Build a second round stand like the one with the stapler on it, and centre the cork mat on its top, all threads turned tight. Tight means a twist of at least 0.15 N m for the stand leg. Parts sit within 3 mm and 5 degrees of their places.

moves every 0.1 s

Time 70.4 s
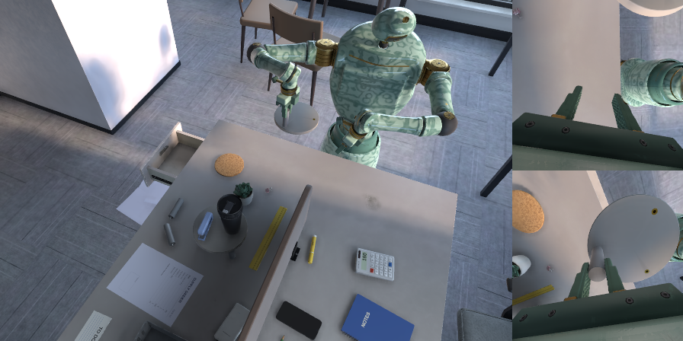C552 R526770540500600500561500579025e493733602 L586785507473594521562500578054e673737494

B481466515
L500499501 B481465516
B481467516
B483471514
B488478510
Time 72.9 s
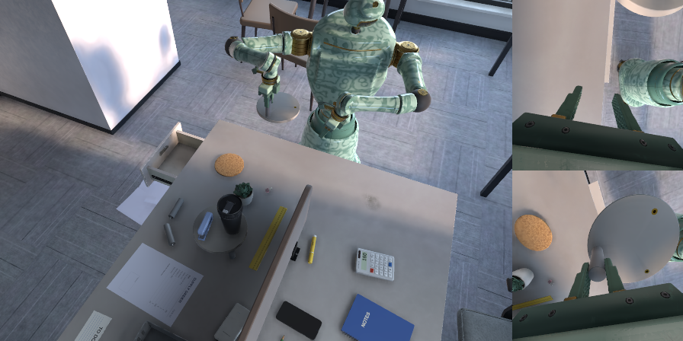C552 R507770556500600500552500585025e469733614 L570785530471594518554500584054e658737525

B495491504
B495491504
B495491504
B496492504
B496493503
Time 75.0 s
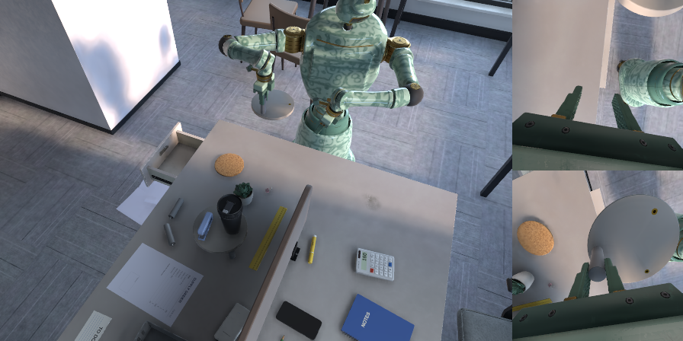C552 R502770560500600500550500587025e462733617 L565785536471594518551500586054e654737534

B498498501
B498497502
B498497502
B498497501
B498496501
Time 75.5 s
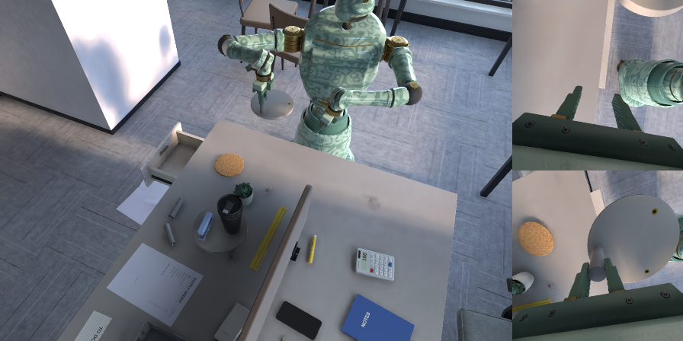C552 R501770561500600500549500587025e461733618 L565785537471594517550500586054e653737535

B498496502
B498496502
B498496502
B498496502
B498496502
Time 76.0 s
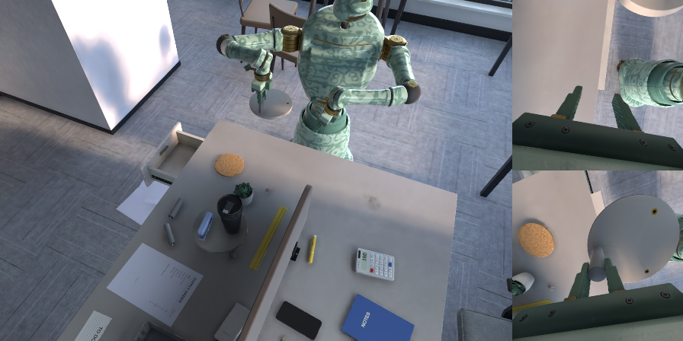C552 R499770562500600500549500587025e459733618 L563785538471594517550500587054e652737537

B497495502
B497495502
B497496502
B498496502
B498495502
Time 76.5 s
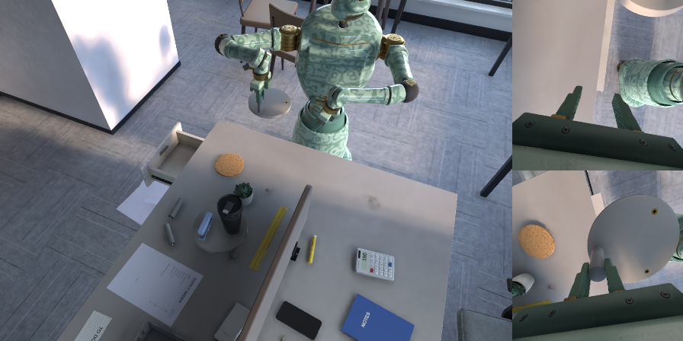C552 R498770563500600500548500588025e457733619 L562785540470594517549500587054e651737540

B497495502
B497495502
B497495502
B497496502
B497496502
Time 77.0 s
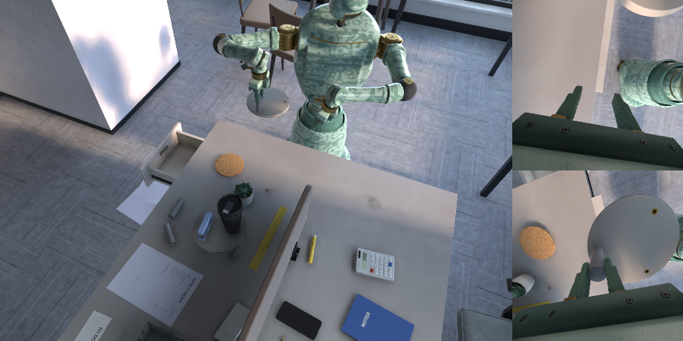C552 R496770564500600500547500588025e455733620 L561785541470594517549500587054e649737542

B498496502
B498495502
B498496502
B498496502
B498496502
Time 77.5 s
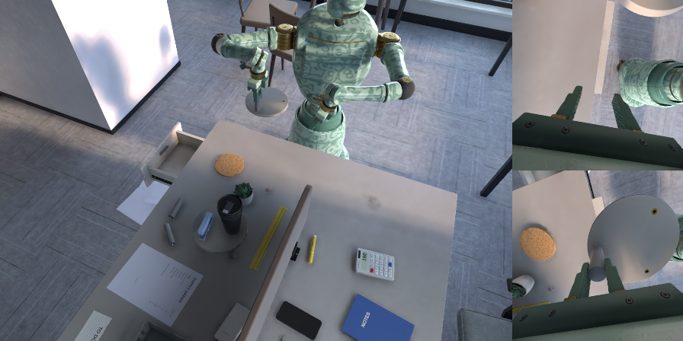C552 R495770565500600500546500589025e453733620 L559785543470594517548500588054e648737544

B497496502
B498497502
B498497501
B498497501
B498497501
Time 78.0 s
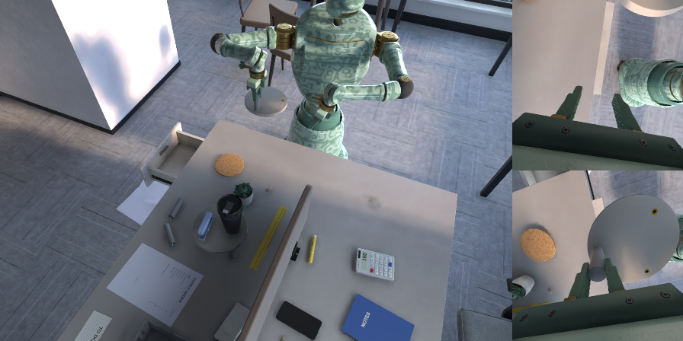C552 R494770566500600500546500589025e452733621 L558785544470594516547500588054e647737546

B499497501
hold
B499498501
hold
hold
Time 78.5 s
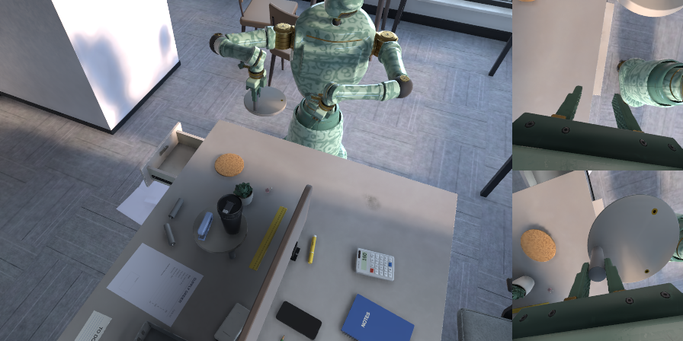C552 R493770566500600500546500589025e451733621 L558785545470594516547500588054e646737547

B499499501
hold
hold
B499497501
B495490504
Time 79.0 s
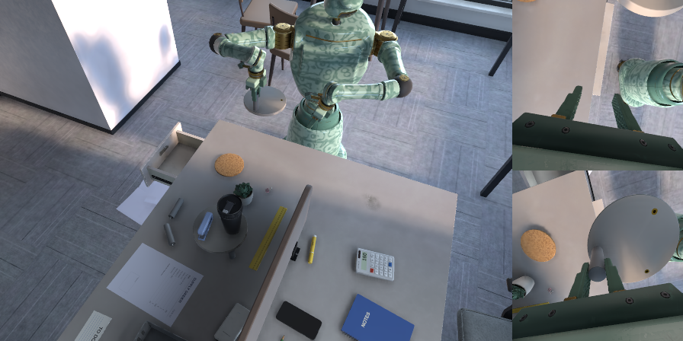C552 R493770567500600500545500589025e450733621 L558785545470594516547500588054e646737547

B489481509
B484473512
B481467515
B480464516
B481465516
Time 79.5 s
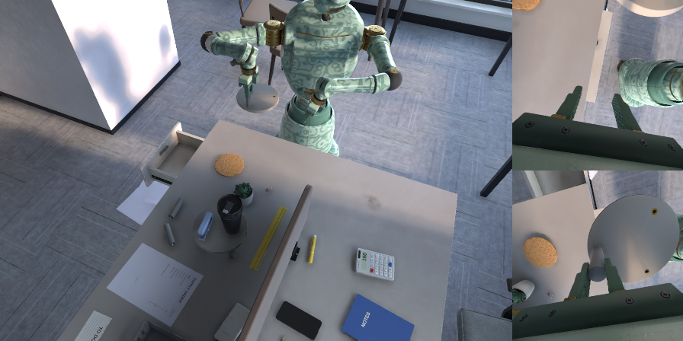C552 R483770573500600500541500591025e438733625 L549785554469594515543500590054e637737561

B482468515
B485474512
B490483508
B496492504
B499498501
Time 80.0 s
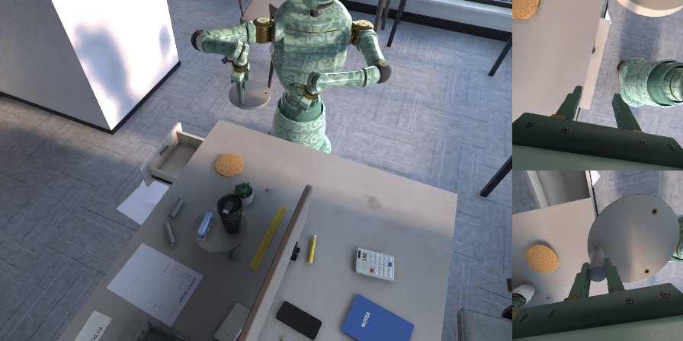C552 R476770577500600500537500593025e429733628 L542785561469594513539500592054e630737571

B500499500
B499498501
B498497501
B498496501
B497496502
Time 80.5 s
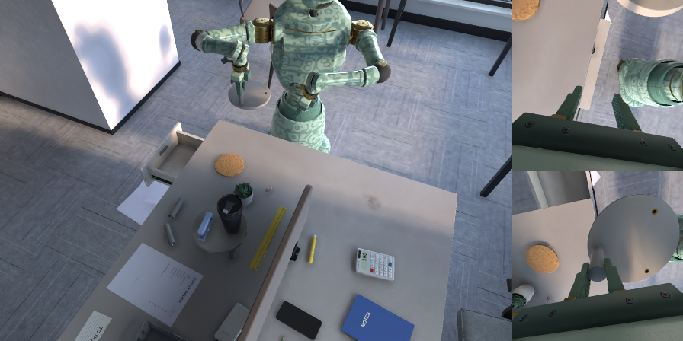C552 R475770577500600500537500593025e428733628 L541785562469594513539500592054e629737572

B497495503
B497494503
B496493503
B496493503
B496492504
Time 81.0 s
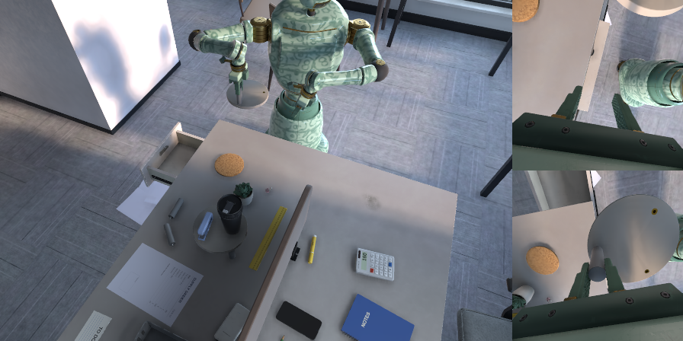C552 R473770578500600500536500593025e425733628 L539785563469594513538500593054e627737574

B495491504
B495491504
B495491504
B495491504
B494491504
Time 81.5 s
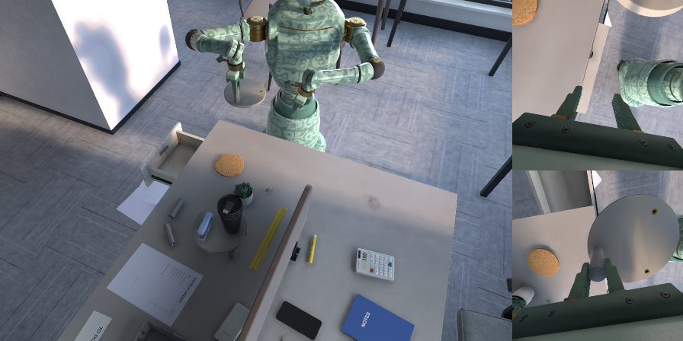C552 R470770580500600500535500594025e421733629 L536785566468594513536500593054e624737578

B494491504
B495491504
B495491504
B495491504
B495492504
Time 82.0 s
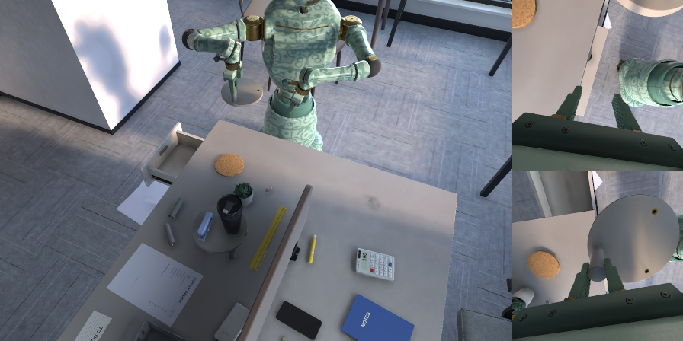C552 R466770582500600500533500594025e417733630 L533785569468594512535500594054e621737583

B496492504
B496492504
B496493503
B496494502
B497495502
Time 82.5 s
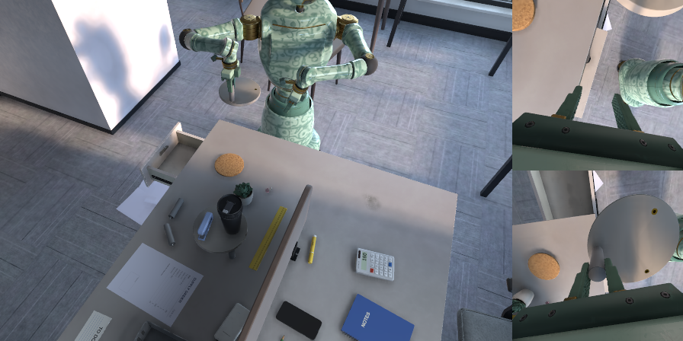C552 R464770583500600500532500595025e414733631 L531785571468594512534500594054e618737586

B497495503
B498496502
B498497502
B499498501
B499498501
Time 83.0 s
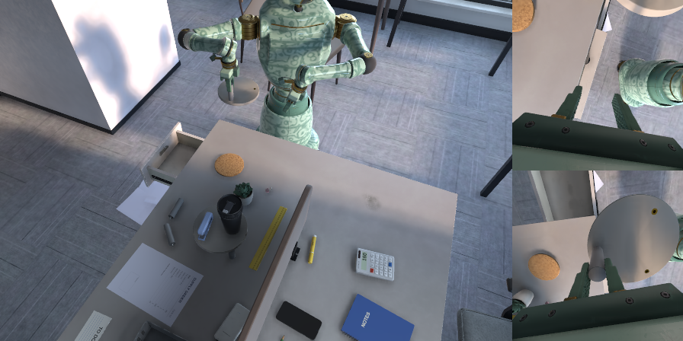C552 R463770583500600500531500595025e412733631 L530785572468594511533500594054e617737587

hold
hold
hold
hold
B499499500
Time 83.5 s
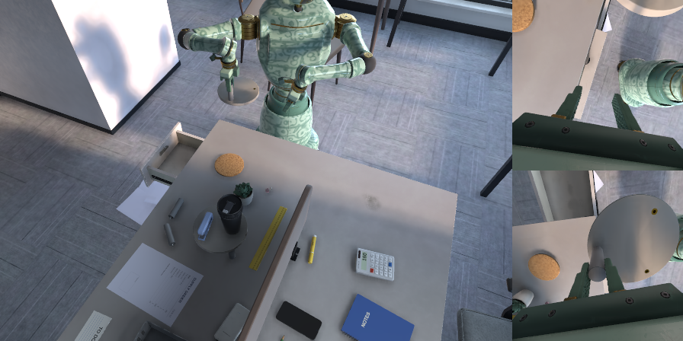C552 R462770583500600500531500595025e412733631 L530785572468594511533500594054e617737588

hold
B499498501
B499498501
B499497501
B499497501
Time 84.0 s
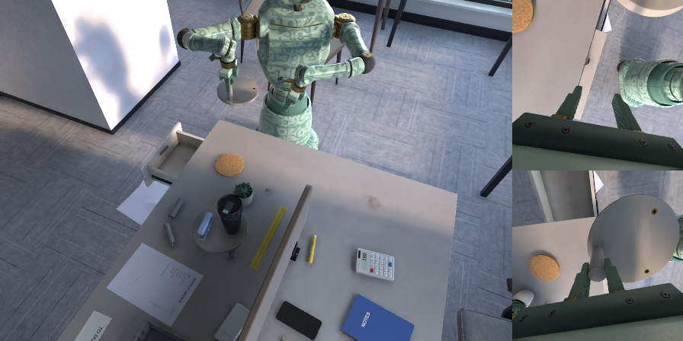C552 R462770584500600500531500595025e411733631 L529785572468594511533500595054e616737588

B498497502
B498497502
B498497501
B498497501
B498496502
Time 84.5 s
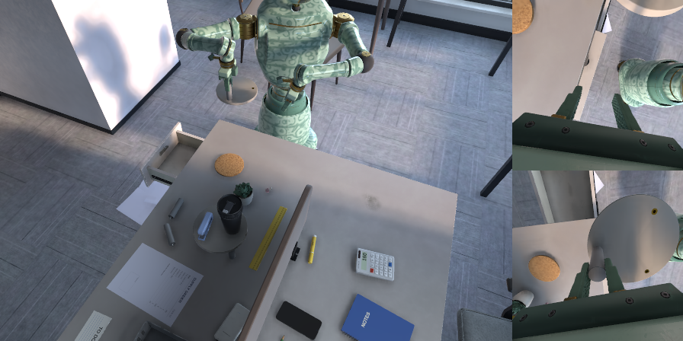C552 R460770584500600500531500595025e410733632 L528785573468594511532500595054e615737590

B498496502
B497496502
B497496502
B498496502
B498495502
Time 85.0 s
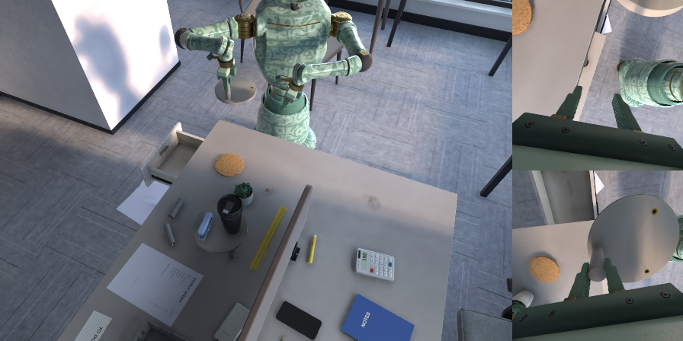C552 R459770585500600500530500595025e408733632 L526785575468594511531500595054e613737592

B497495502
B497495502
B497496502
B498496502
B498495502
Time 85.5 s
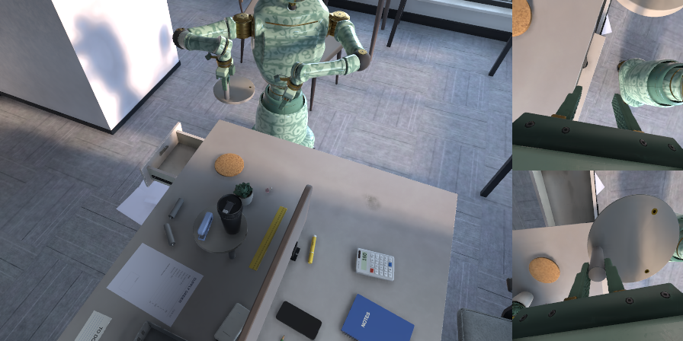C552 R457770586500600500529500596025e406733632 L525785576468594511531500595054e612737594

B497495502
B497495502
B497495502
B497496503
B498496502
